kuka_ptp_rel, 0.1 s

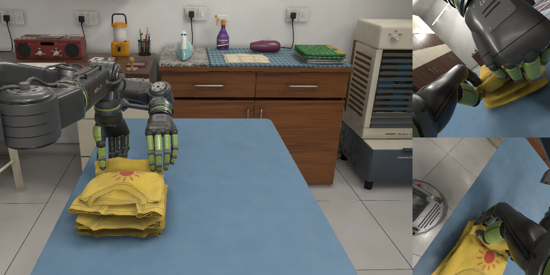R joints 89 -11 -90 70 92 -80 -8, 398 152 74, -3 -46 -89, 1 89 -46, 4, tips 15 36 124, 27 53 125, 3 56 125, -13 51 122, -27 51 109. L joints 64 46 -66 74 134 -66 -79, 521 150 70, 1 -47 -88, -3 88 -47, 3, tips 16 -42 122, 18 -60 126, 4 -61 126, -12 -53 122, -27 -55 109. Torso joints 323. Base. Camera 596 -773 517, 5 93 -37, 100 -5 2

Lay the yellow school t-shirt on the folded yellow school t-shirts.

R: PTP_REL {A1 -0.04, A2 -0.17, A3 0.01, A4 -0.44, A5 0.01, A6 -0.02, A7 -0.27}
R: GRIP(0.0)
R: SET_thumb({thumb_x -0.1, thumb_y 1.0, thumb_z 0.2})
L: PTP_REL {A1 -0.03, A2 -0.05, A3 0.05, A4 -0.30, A5 0.03, A6 -0.20, A7 -0.19}
L: GRIP(0.0)
